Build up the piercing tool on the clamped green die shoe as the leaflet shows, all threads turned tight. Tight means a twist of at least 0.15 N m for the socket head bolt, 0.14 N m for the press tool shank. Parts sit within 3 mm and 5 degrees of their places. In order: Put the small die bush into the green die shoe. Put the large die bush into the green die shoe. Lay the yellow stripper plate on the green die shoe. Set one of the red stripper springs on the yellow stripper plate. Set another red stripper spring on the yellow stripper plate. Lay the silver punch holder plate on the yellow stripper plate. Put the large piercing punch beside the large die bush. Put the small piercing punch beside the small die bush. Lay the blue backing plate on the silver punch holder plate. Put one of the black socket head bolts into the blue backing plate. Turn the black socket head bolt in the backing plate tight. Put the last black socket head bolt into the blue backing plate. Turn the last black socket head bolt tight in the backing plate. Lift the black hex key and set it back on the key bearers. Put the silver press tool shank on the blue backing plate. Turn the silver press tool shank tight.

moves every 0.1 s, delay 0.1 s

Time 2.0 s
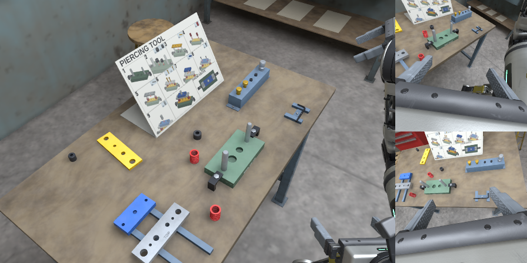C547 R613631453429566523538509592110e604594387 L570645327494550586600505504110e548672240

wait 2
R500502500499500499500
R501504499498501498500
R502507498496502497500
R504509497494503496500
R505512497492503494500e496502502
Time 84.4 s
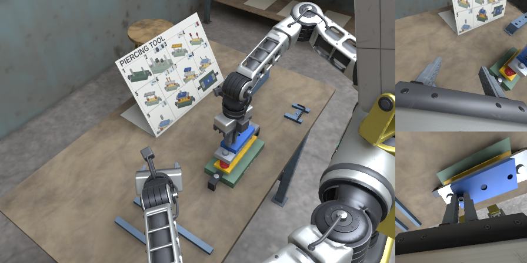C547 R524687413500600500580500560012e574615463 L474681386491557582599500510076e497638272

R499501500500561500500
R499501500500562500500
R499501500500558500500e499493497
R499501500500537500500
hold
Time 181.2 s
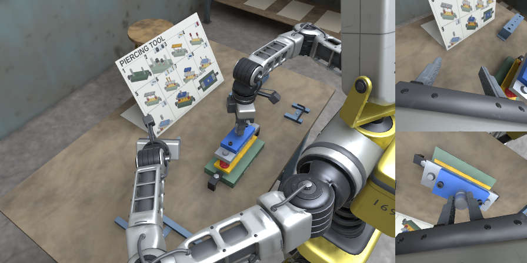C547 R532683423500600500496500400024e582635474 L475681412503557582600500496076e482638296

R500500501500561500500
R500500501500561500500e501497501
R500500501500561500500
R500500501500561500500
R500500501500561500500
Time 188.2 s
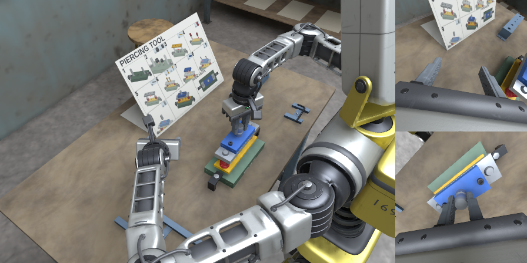C547 R532683423500600500409500459024e582635474 L475681412503557582600500496076e482638296

R500500501500562500500
R501500501500562500500
R501500501500561500500
R501500501500561500500
R501500501500561500500
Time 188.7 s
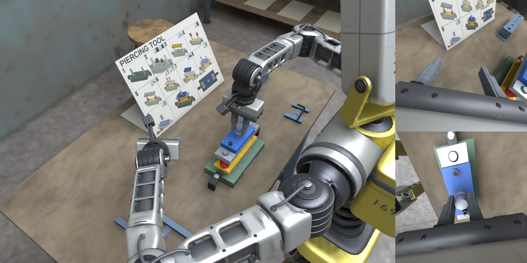C547 R531683423500600500417500556024e581636474 L475681412503557582600500496076e482638296

R501500501500561500500
R501500501500561500500
R501500501500561500500
R501500501500561500500
R501500501500561500500e501498501
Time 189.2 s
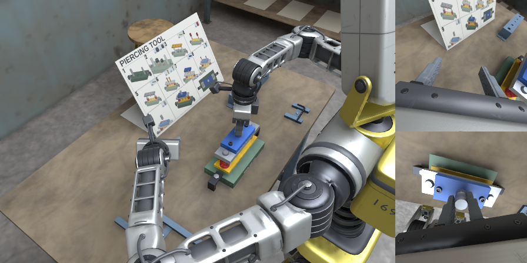C547 R531684423500600500525500597024e582637474 L475681412503557582600500496076e482638296

R501500500500561500500
R501500500500561500500
R501500500500561500500
R501500500500561500500
R501500500500561500500
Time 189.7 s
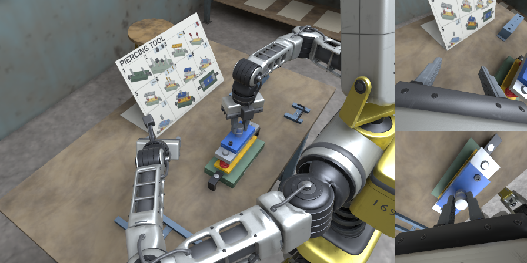C547 R531684423500600500598500519024e582638474 L475681412503557582600500496076e482638296

R501500500500557500500
R500500500500536500500
R500500500500514500500
hold
hold
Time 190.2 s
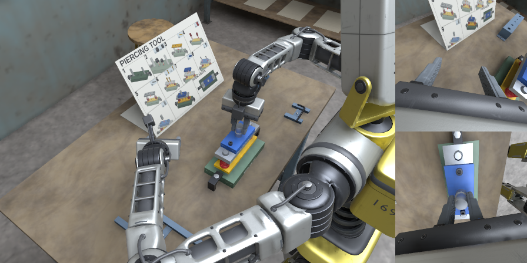C547 R532684423500600500589500455024e582639474 L475681412503557582600500496076e482638296

R500500500500500500510
R500500500500500500509
hold
hold
R500500500500495500500
R500500500500475500500
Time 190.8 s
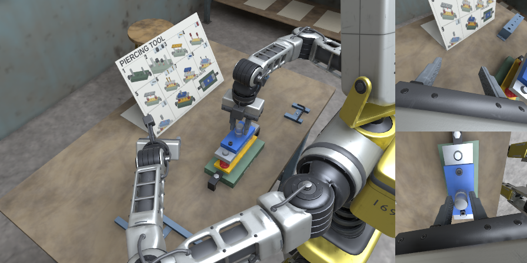C547 R532684423500600500589500455033e582639474 L475681412503557582600500496076e482638296

R500500500500453500500
R500500500500441500500
R500500500500439500500
R500500500500439500500
R500500500500439500500
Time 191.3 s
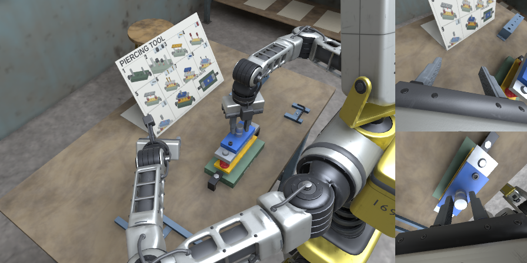C547 R532684423500600500598500522033e582638474 L475681412503557582600500496076e482638296

R500500500500439500500
R500500500500439500500
R500500500500439500500
R500500500500439500500
R500500500500439500500
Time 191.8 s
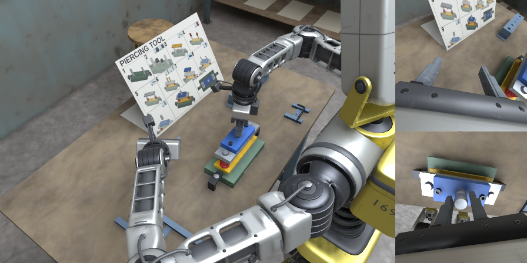C547 R532684423500600500523500597033e582637474 L475681412503557582600500496076e482638296

R500500500500443500467
R500500500500464500500
hold
hold
R500500500499504500500
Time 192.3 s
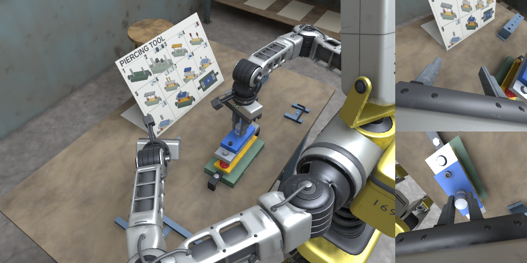C547 R532684423500600500439500579024e581637474 L475681412503557582600500496076e482638296

R500500500499525500500
R500500500500547500500
R500500500500559500500
R500500500500561500500
R500500500500561500500
